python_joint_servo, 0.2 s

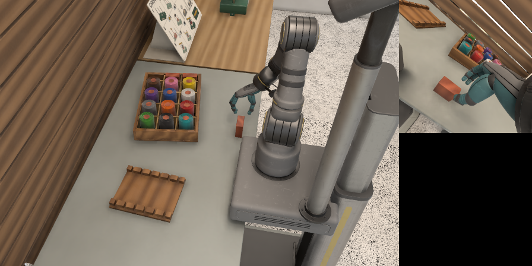R joints 96 9 11 138 49 50 -120, 190 -230 889, 0 16 -99, 100 0 0, 36, tips 12 15 104, 17 64 106, 3 64 105. Torso joints 540. Base. Camera 135 865 1878, 13 -69 -71, -98 -19 0
arm.servo_j([1.671, 0.161, 0.194, 2.405, 0.861, 0.878, -2.092])
arm.gripper.move(0.036)
arm.move_thumb(0.012, 0.015, 0.104)
arm.move_index(0.017, 0.064, 0.106)
arm.move_middle(0.003, 0.064, 0.105)
torso.move(0.540)
base.move(0.000, 0.000, 0.000)

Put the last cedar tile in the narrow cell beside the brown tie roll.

arm.servo_j([1.665, 0.165, 0.199, 2.400, 0.862, 0.876, -2.092])
arm.gripper.move(0.037)
arm.move_thumb(0.013, 0.015, 0.104)
